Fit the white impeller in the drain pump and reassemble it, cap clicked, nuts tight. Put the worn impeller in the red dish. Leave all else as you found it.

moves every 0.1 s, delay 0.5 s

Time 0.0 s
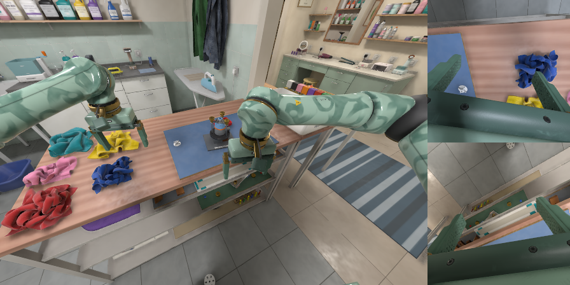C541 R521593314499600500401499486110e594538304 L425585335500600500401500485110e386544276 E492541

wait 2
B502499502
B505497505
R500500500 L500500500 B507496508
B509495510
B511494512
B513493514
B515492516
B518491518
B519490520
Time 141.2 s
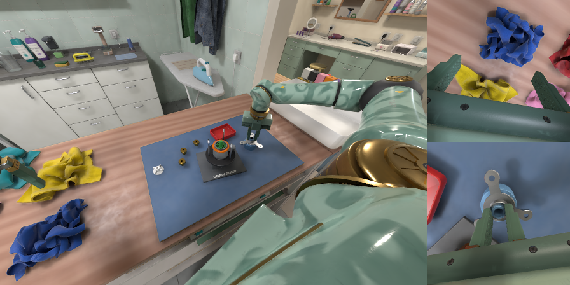C546 R541616363500600500597500476025e598544322 L382583278500600500423500436110e377531207 E460546

R497466498
R494457496
R489453492
R482454487
R473461481
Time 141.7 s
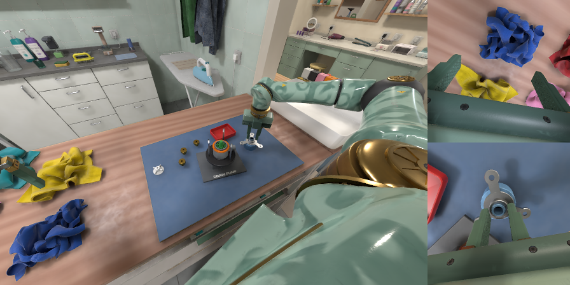C546 R541613363500600500597500476027e599543321 L382583278500600500423500436110e377531207 E460546

R465470477
R460481473
R458491471500500500500
R458500471e471491519
R460505473
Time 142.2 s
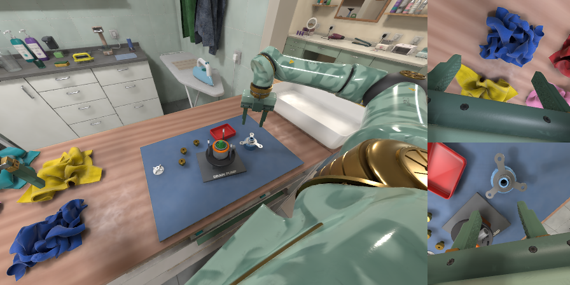C546 R535590359500600500597500476056e598541322 L382583278500600500423500436110e377531207 E460546

R468507478
R477508484
R488505491
hold
hold
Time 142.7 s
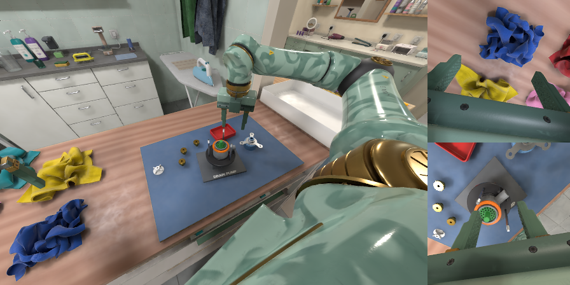C546 R513584344500600500597500476056e586537331 L382583278500600500423500436110e377531207 E460546

hold
R500512500
R500524500
R500527500
R500524500
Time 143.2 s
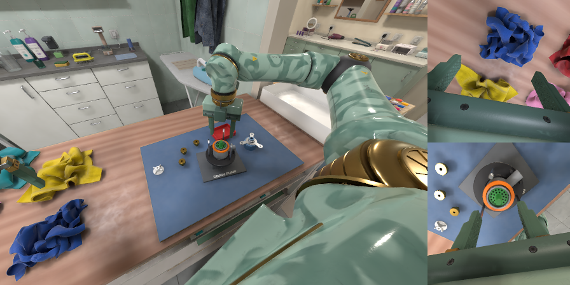C546 R504587338500600500597500476056e577536336 L382583278500600500423500436110e377531207 E460546

R500519499
R501513499
R501507499
R500503500
R500501500
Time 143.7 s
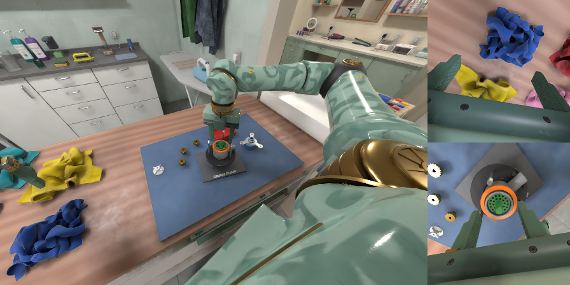C546 R504596339500600500597500476056e577540336 L382583278500600500423500436110e377531207 E460546

hold
R500501500500500500460
R500501500500500500460
R500501500500500500460
R501501500500500500490
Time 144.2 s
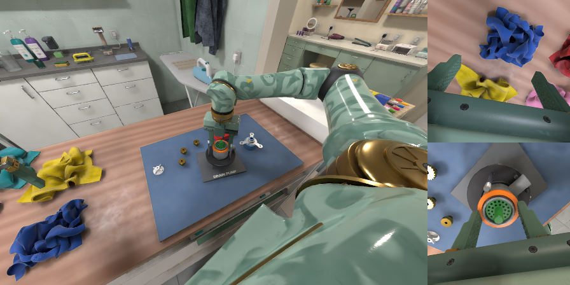C546 R504601339500600500597500476056e577542336 L382583278500600500423500436110e377531207 E460546

R501501500500500500490
R500501500500500500490
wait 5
R501498500
R501493500
R500486500
R500484499
R500489499
hold
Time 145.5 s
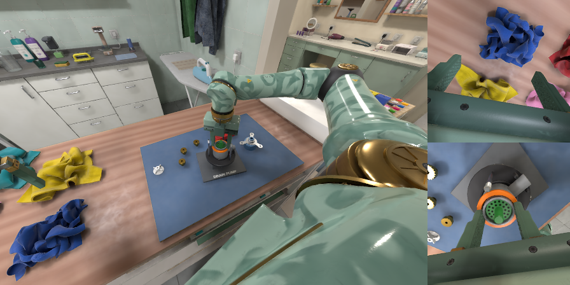C546 R504601339500600500597500476046e577542336 L382583278500600500423500436110e377531207 E460546

hold
hold
R500489499
R500477500
R501466500
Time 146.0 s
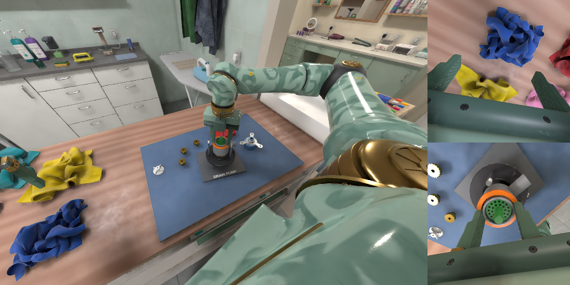C546 R504596338500600500597500476046e577540336 L382583278500600500423500436110e377531207 E460546

R501460499500500499500
R500455499
R499453498
R496452495
R492454490e486476501
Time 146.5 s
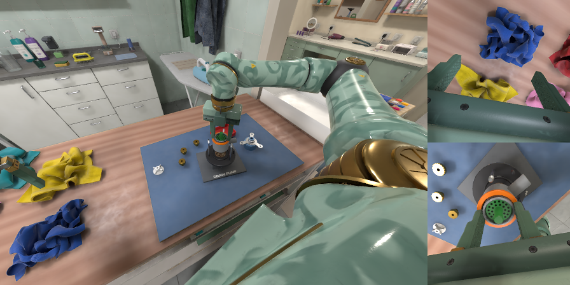C546 R504589339499600500597501476046e577539336 L382583278500600500423500436110e377531207 E460546

R486466483e482478502
R481481477
R477500471
R474516467
R473527467
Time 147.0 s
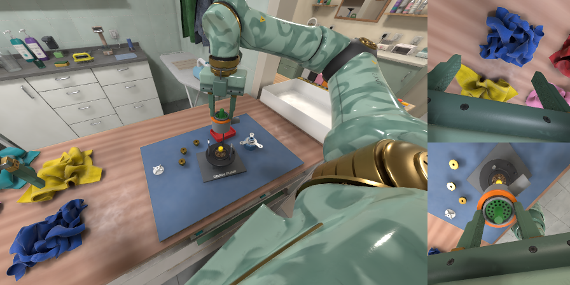C546 R503564337500600500597500476046e574529336 L382583278500600500423500436110e377531207 E460546

R474533469
R476537470
R478540471
R479541472500500501500
R479542474
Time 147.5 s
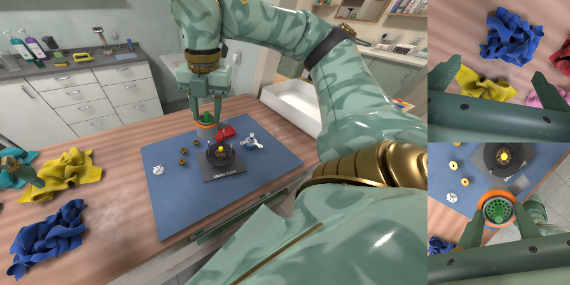C546 R491562323501600500597500476046e561524339 L382583278500600500423500436110e377531207 E460546

R480544475
R481544476
R482546477
R483545480
R488542485
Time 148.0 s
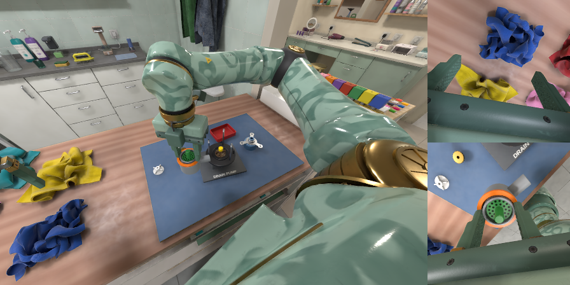C546 R479583307500600500597500476046e543534342 L382583278500600500423500436110e377531207 E460546

R493536490
R497527495
R499517498
R500508499
hold
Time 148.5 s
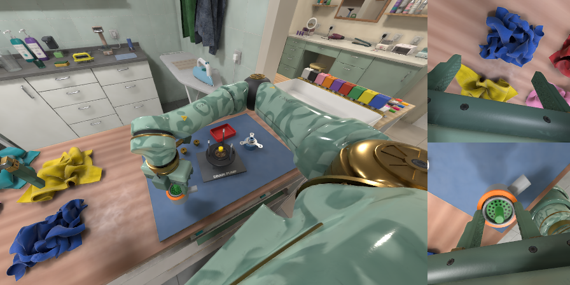C546 R469607295501600500597499476046e527549340 L382583278500600500423500436110e377531207 E460546

hold
hold
R501500500
R501499500500500500510
hold
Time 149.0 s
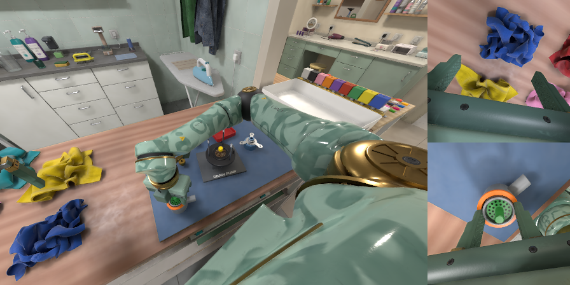C546 R467617294500600500597500476046e524557338 L382583278500600500423500436110e377531207 E460546

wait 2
R500498499
R500490499
R501480500
R503470504
R507464508500500500475
R515463517
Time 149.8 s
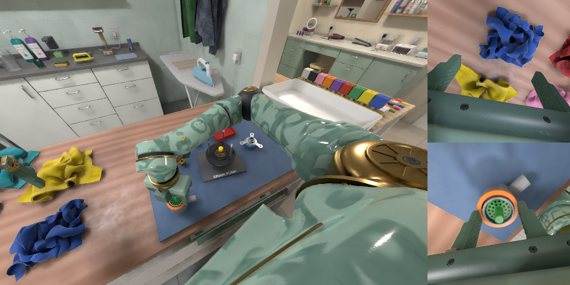C546 R467616294500600500597500476056e525557338 L382583278500600500423500436110e377531207 E460546

R523466527
R528471533
R531475536
R532479537
R532482538
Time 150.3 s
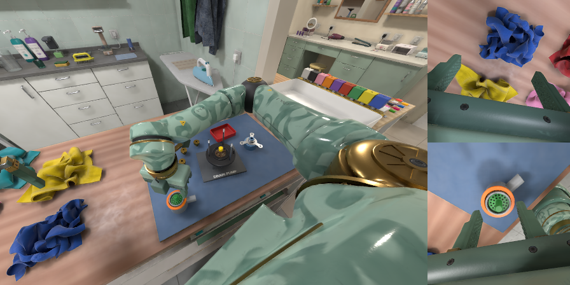C546 R469604295500600500597500476039e526550340 L382583278500600500423500436110e377531207 E460546

R532485539
R533488540
R533493540
R531499537
R523505528
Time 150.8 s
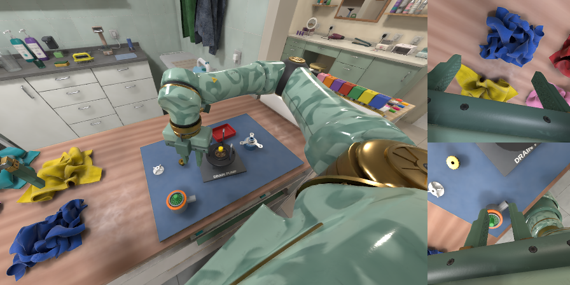C546 R483589313499600500597501476031e550539342 L382583278500600500423500436110e377531207 E460546

R514510517
R507508508500500499500
hold
hold
hold
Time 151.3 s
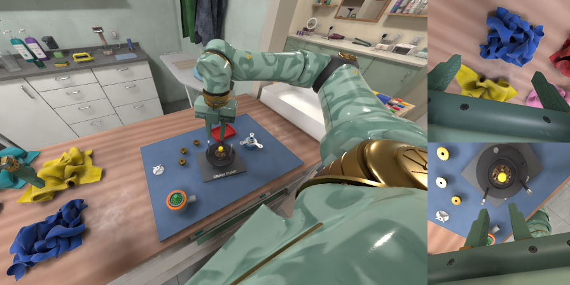C546 R501584334499600500597501476031e573537337 L382583278500600500423500436110e377531207 E460546

R500510499
R499521499
R500530500
R500532500
R500528499
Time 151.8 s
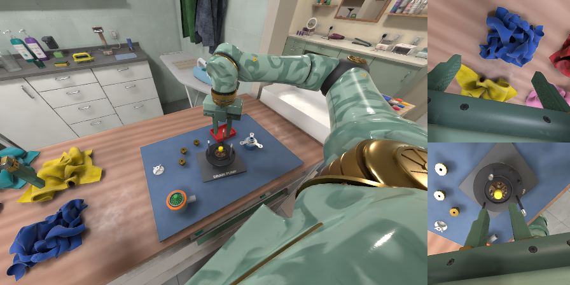C546 R505587339500600500597500476031e577538336 L382583278500600500423500436110e377531207 E460546

R500522499e500504500
R500516499
R500510500
R501505500
hold
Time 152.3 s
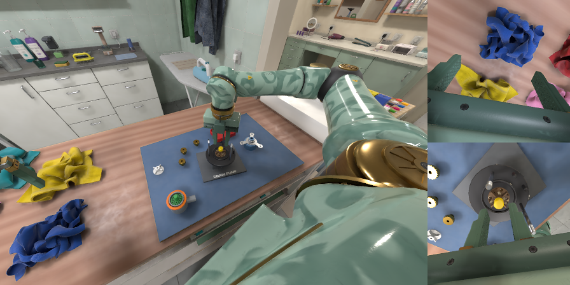C546 R504600339500600500597500476031e577542336 L382583278500600500423500436110e377531207 E460546

R501500499
R500500499500500500469
hold
hold
hold
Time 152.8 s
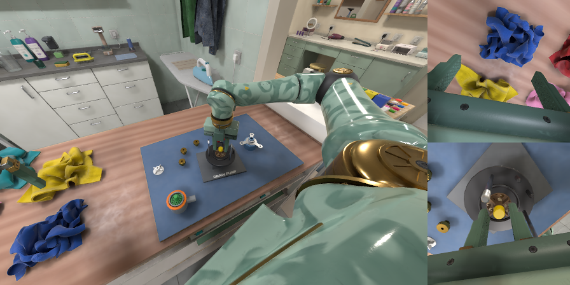C546 R504607339500600500597500476031e576544336 L382583278500600500423500436110e377531207 E460546

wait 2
R500497500
R500495500
R500493500
R500491499
R500496499
hold
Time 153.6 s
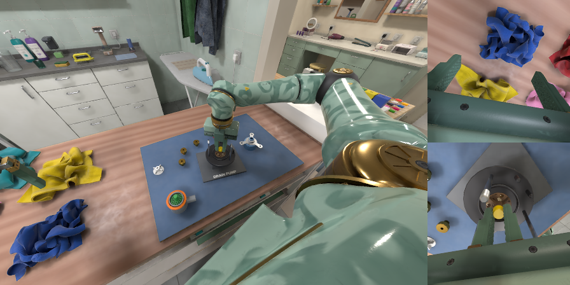C546 R504607339500600500597500476016e576545336 L382583278500600500423500436110e377531207 E460546

hold
hold
R501490500
R501481500
R500471499
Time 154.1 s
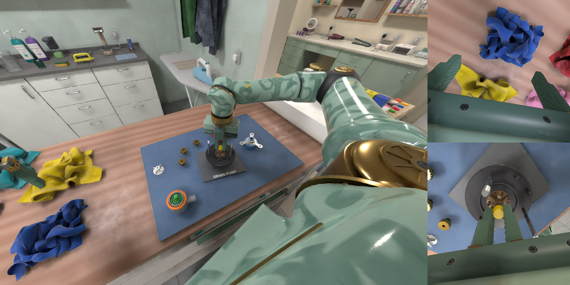C546 R504605339500600500597500476016e577544336 L382583278500600500423500436110e377531207 E460546

R500464499
R499459499
R495458498
R486467494
R477478489
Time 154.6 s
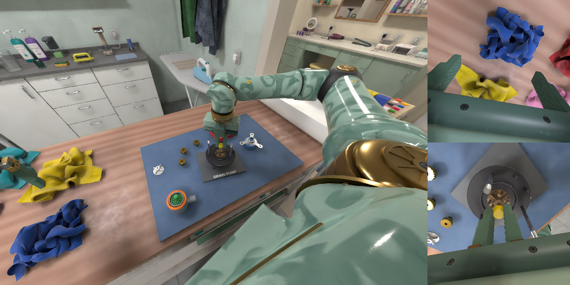C546 R504601339500600500597500476016e577542336 L382583278500600500423500436110e377531207 E460546

R467494485
R460508482
R459521482
R461529483
R465535484e463516504
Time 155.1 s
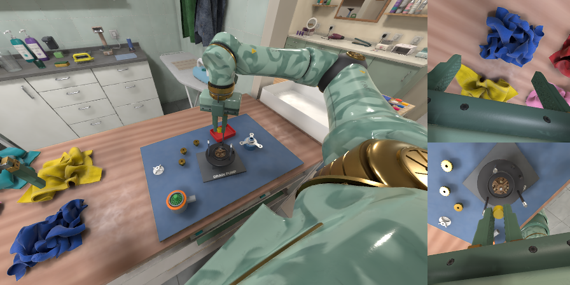C546 R501581337500600500597500476016e573535337 L382583278500600500423500436110e377531207 E460546

R468540485501500501500e467519502
R472543487
R477546489
R482549492
R487550494
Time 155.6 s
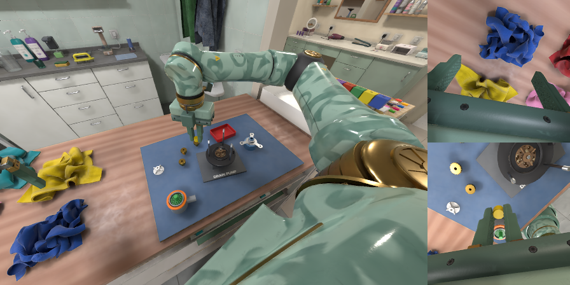C546 R481586329501600499597499476016e552537342 L382583278500600500423500436110e377531207 E460546

R492545496
R497539498500500501500
R500528499
R501517500
R501507500
